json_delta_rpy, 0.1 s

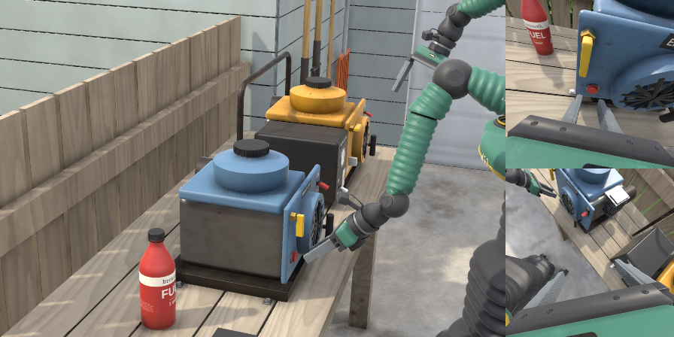R 332 -328 1210, 43 8 -90, 69 -67 26, 110. L 643 96 911, 66 -30 -68, -42 -91 -1, 35. Base. Camera 817 1711 1746, -1 -94 -35, -100 0 2

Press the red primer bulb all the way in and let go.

{"left": {"position": {"x": -1.0, "y": -1.6, "z": -5.0}, "rotation": {"roll": -0.4, "pitch": 0.1, "yaw": -0.5}}}
